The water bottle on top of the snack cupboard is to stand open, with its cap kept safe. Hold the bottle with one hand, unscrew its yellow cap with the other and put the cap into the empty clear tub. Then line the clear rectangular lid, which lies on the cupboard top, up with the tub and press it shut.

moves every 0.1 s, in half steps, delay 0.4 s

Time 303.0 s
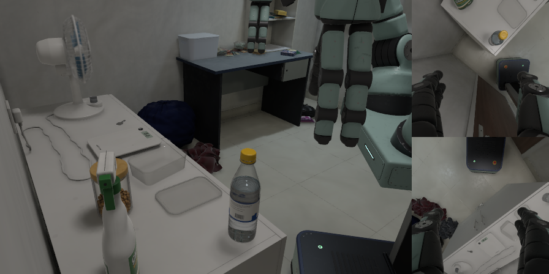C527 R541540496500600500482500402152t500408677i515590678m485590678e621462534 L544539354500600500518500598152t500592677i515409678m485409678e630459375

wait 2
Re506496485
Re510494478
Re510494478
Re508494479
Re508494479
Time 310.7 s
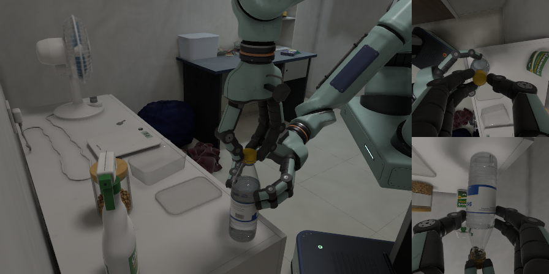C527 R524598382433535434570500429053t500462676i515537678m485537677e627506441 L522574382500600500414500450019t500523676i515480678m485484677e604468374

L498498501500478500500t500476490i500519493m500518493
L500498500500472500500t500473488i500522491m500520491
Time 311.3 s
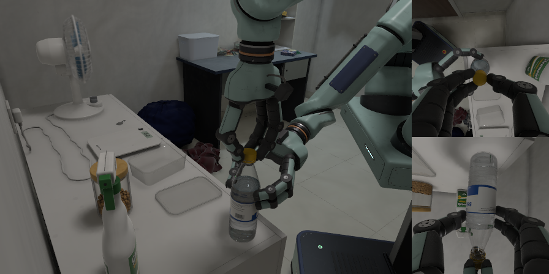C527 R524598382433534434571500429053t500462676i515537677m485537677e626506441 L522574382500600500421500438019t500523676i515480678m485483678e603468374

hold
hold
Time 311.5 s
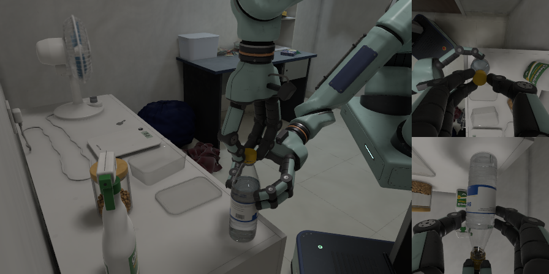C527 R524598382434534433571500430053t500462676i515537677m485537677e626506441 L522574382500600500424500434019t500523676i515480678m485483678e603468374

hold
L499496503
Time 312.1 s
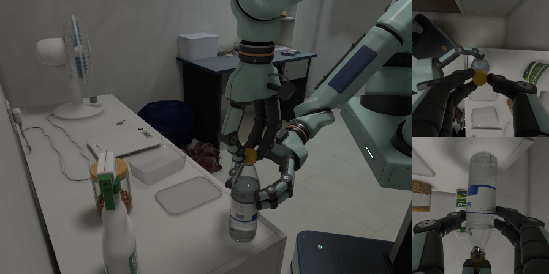C527 R524598382434534433571500430053t500462676i515537677m485536677e626506441 L522574382500600500424500435019t500523676i515480678m485483678e603468374

L500496500500486500500
L498496501500468500500
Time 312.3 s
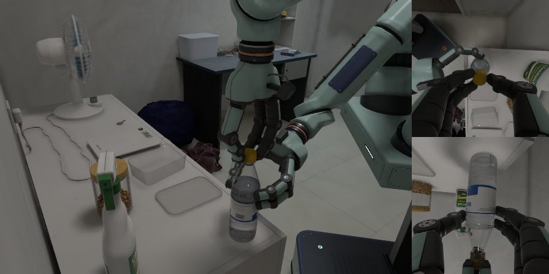C527 R524598382434534433571500430053t500462676i515537677m485536677e626506441 L522574382500600500424500435019t500523676i515480678m485483678e603468374

L498496501500466500500
L500498500500480500500
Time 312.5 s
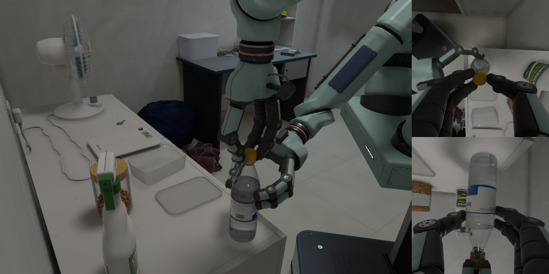C527 R524598382434534433571500430053t500462676i515537677m485536677e626506441 L522574382500600500424500435019t500523676i515480678m485483678e603468374

hold
Lm500523490
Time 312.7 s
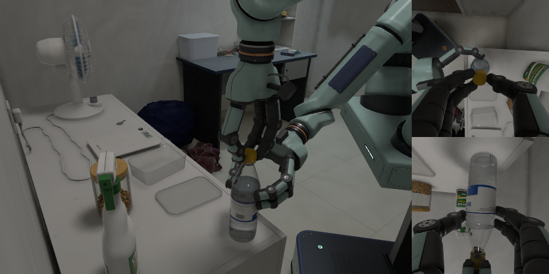C527 R524598382434534433571500430053t500461676i515537677m485536677e626506441 L522574382500600500428500430019t500523676i515480678m485483678e603468375

R500508500500504500500
L498496501
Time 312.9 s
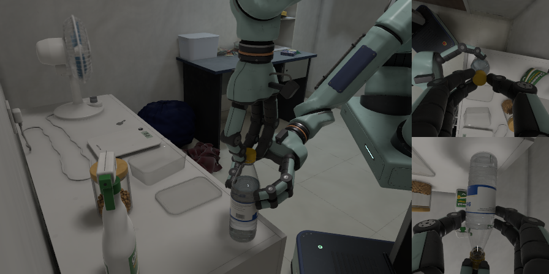C527 R524598382434534433571500430053t500461676i515537677m485536677e626506441 L522574382500600500436500423019t500523676i515481677m485483678e603468375

hold
L498496501501486502500
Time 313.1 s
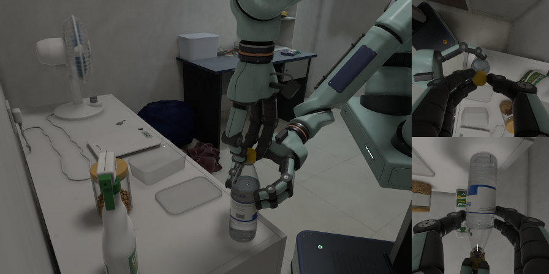C527 R524598382434534433571500430053t500461676i515537677m485536677e626506441 L522574382500600500436500423019t500523676i515481677m485482678e603468375

L498496501499468503500
L498496501498466501500
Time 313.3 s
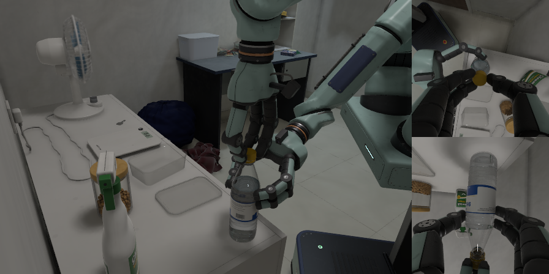C527 R524598382434534433571500430053t500461676i515536677m485536677e626506441 L522574382500600500436500423019t500523676i515481677m485483678e603468375

L498496501500480500500
hold
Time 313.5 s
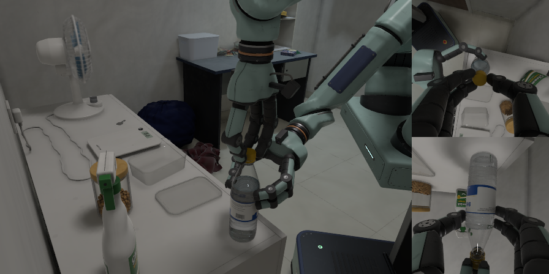C527 R524598382434534433571500430053t500461676i515536677m485536677e626506441 L522574382500600500437500423019t500523676i515481677m485483678e603468375

Ri500478495m500479495 L500496500
hold
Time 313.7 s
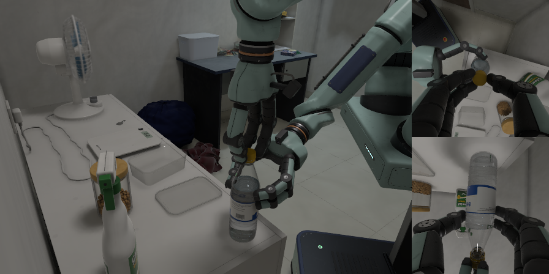C527 R524598382434534433571500430053t500461676i515536677m485536677e625506441 L522574382500600500448500415018t500523676i515481677m485484678e603468375

L500496500500484500500
L500496500500466500500
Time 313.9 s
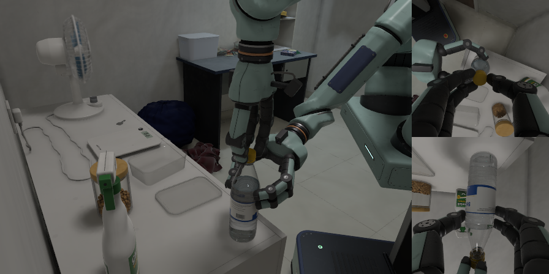C527 R524598382434534433571500430053t500461676i515536677m485536677e625506441 L522574382500600500450500414018t500523676i515481677m485484678e603468375

L500496500500464500500
hold
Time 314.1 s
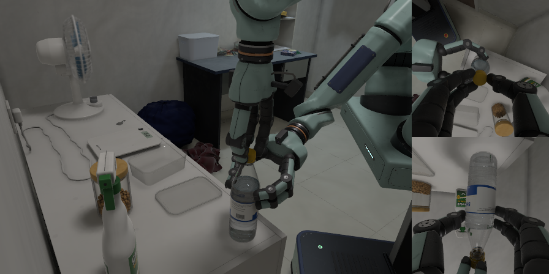C527 R524598382434534433572500430052t500461676i515536677m485536677e625506441 L522574382500600500450500414018t500523676i515481677m485484678e603468375

hold
hold
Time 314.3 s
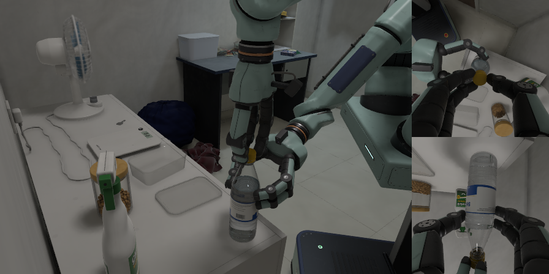C527 R524598382434534433572500430052t500461676i515536677m485536677e625506441 L522574382500600500458500409018t500523676i515481677m485484678e603468375

hold
hold
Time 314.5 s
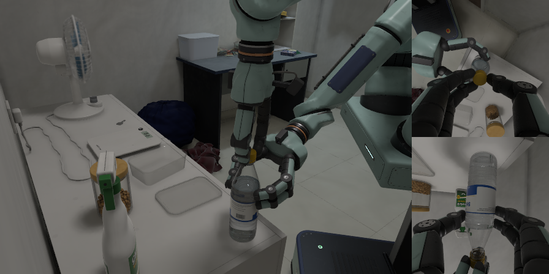C527 R524598382434534433572500430052t500461676i515536677m485536677e625506441 L522574382500600500465500406018t500523676i515481678m485484678e603468376

L500494500
hold
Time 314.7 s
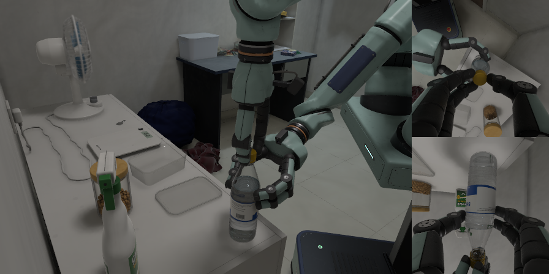C527 R524598382434534433571500430052t500461676i515536677m485536677e625506441 L522574382500600500465500406018t500523676i515481678m485484678e603468376

hold
L500494500498470501500
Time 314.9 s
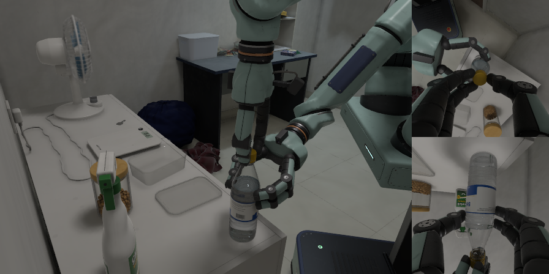C527 R524598382434534433571500430052t500461676i515536677m485536677e626506441 L522574382500600500465500406018t500523676i515481678m485484678e603468376

R501506502 L500494500498444501500
L499494498501426502500
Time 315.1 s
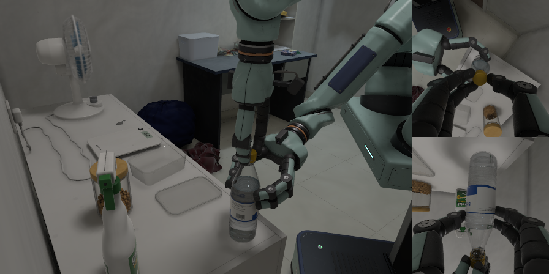C527 R524598382434534433571500430052t500461676i515536677m485536677e626506441 L522574382500600500465500406018t500523676i515481678m485484678e603468376

L499494498501416502500t500473488i500523490m500519491
R501504502 L499496498500412500500
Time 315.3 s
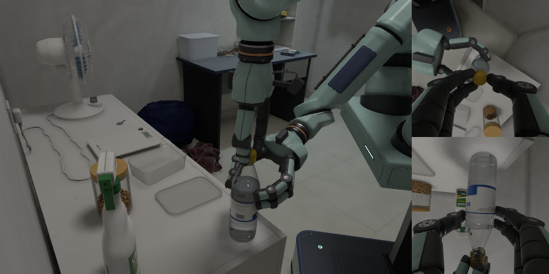C527 R524598382434534433571500430052t500461676i515536677m485536677e626506441 L522574382500600500467500406018t500523676i515481678m485484678e603468376

L500496500500412500500
L501494497500412500500
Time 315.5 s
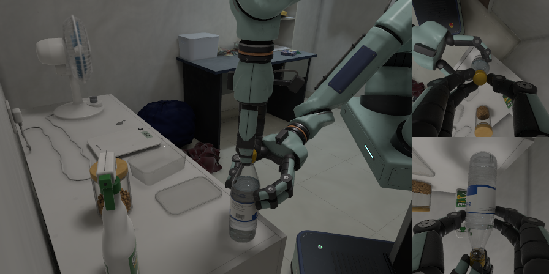C527 R524598382434534433571500429052t500461676i515536677m485536677e626507441 L522574382500600500491500400018t500523676i515480678m485485677e603468376

R503502501 L501494497500412500500
L501496497500412500500
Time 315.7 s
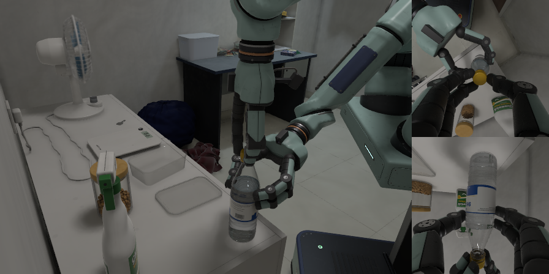C527 R523598382433534434570500429053t500461676i515536677m485536677e626507441 L522574381500600500530500405018t500523676i515480678m485485677e603467377

L502496499500412500500
R501502502 L502494499500412500500
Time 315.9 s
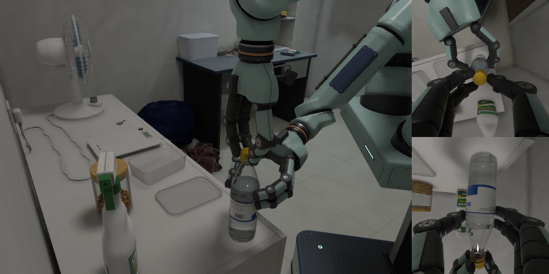C527 R523598382433534434570500429053t500461676i515536677m485536677e626507441 L522574381500600500553500415018t500523676i515480678m485485677e603467378

L502496499500412500500
R501500502 L502496499500414500500
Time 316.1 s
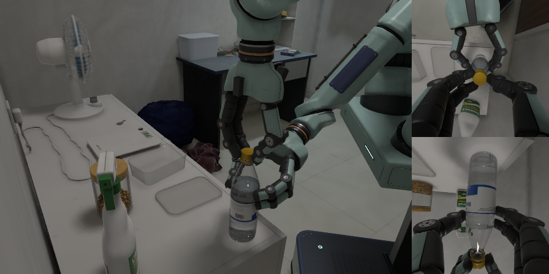C527 R524598382433534434570500429053t500461676i515537677m485536677e627506441 L522574381500600500577500437018t500523676i515480678m485485677e603467378

L503496501500414500500
L503496501500412500500
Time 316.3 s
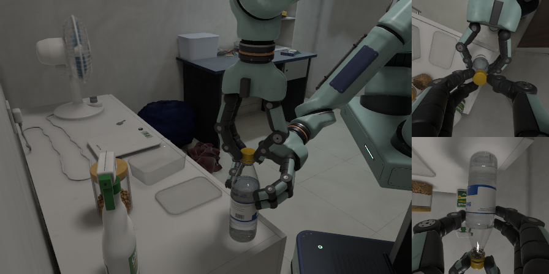C527 R524598382433534434570500429053t500461676i515537677m485536677e626506441 L522573381500600500596500473018t500523676i515480678m485485677e603467379

L503496501500412500500
L503496501498414501500
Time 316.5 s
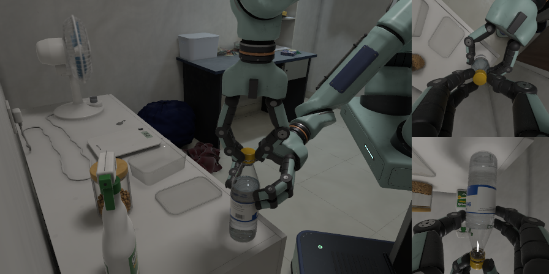C527 R523598382433534434570500429053t500461676i515537677m485536677e627506441 L522573381500600500600500497018t500523676i515480678m485485677e603466380

L503496501498414501500e503498501
L503496501500412500500
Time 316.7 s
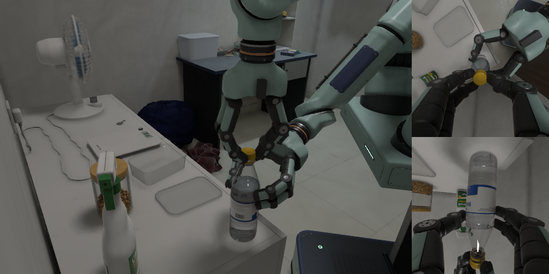C527 R524598382433534434570500429053t500461676i515537677m485536677e627506441 L523573381500600500596499529018t500523676i515480678m485485677e603466381

L502496499500412500500
L501496502500412500500
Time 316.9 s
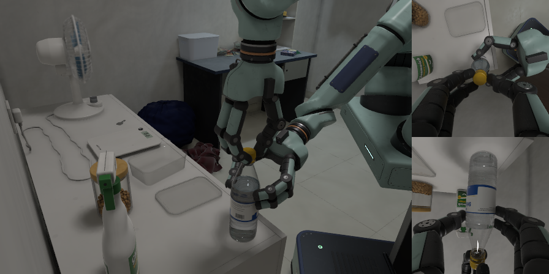C527 R524598382433534434570500429053t500461676i515537677m485536677e627506441 L523573381500600500581499559018t500523676i515480678m485485677e603466382

L501496504500414500500
L501496504500414500500
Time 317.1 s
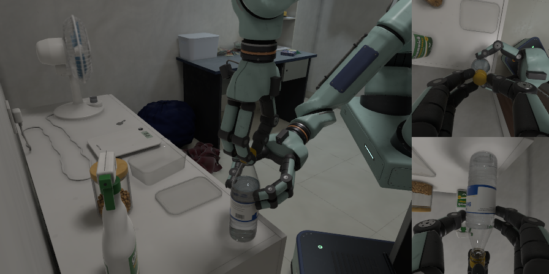C527 R524598382433534434570500429052t500462676i515537677m485536677e627506441 L523573381500600500551500586018t500523676i515480678m485485677e603465382

L501496502500412500500i500524489
L501496502500412500500
